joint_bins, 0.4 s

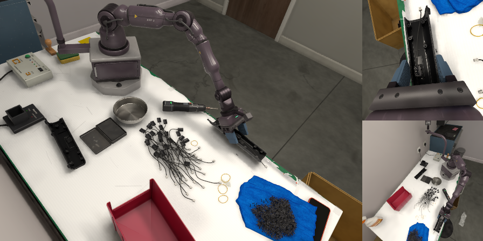R joints -59 74 -25 66 49 6 163, 469 426 51, 58 32 -75, 49 -87 0, 57. Camera 990 -31 809, -62 25 -74, 25 96 11

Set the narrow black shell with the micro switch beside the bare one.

129 125 129 131 127 128 127 146
